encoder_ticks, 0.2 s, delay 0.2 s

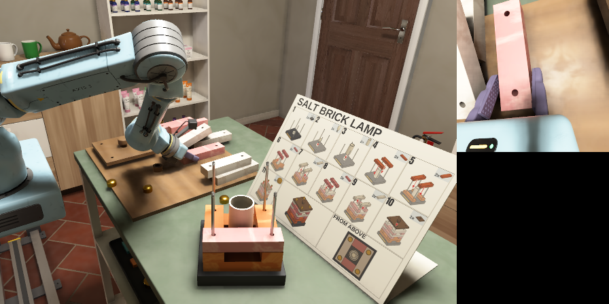R joints 35 70 42 129 35 -75 154, 574 1 29, 78 -1 -62, -1 -100 1, 49. Torso joints 575. Base. Camera 119 -842 544, 51 73 -46, 83 -56 2
2445,2842,2528,3519,2447,1191,3800,49,575,0,0,2048

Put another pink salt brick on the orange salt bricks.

2465,2867,2562,3517,2464,1176,3762,33,576,0,0,2048
